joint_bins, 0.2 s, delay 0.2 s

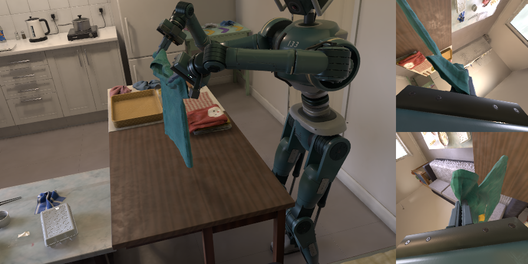R joints 75 27 -32 93 60 -92 -56, 596 -135 1287, 63 43 -64, -71 0 -70, 3. L joints 124 53 -117 80 -28 47 76, 602 211 1286, 47 -74 -48, 70 -1 71, 3. Torso joints 475. Base. Camera 733 1238 1656, -16 -86 -48, -97 23 -9

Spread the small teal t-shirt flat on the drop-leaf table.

128 127 127 119 126 134 120 4 122 121 130 120 129 124 124 4 128 128 128 128
